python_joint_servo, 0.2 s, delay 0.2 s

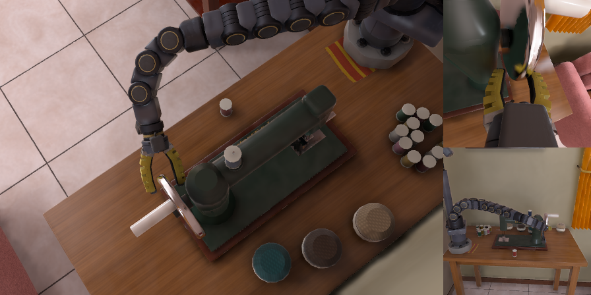R joints 9 31 19 2 61 29 -112, 611 -186 148, 60 62 -51, 78 -60 18, 39. Camera 693 37 941, -24 -20 -95, -56 83 -4
arm.servo_j([0.156, 0.540, 0.324, 0.031, 1.066, 0.509, -1.947])
arm.gripper.move(0.039)

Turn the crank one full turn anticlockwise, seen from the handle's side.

arm.servo_j([0.135, 0.537, 0.338, 0.031, 1.048, 0.505, -1.965])
arm.gripper.move(0.040)
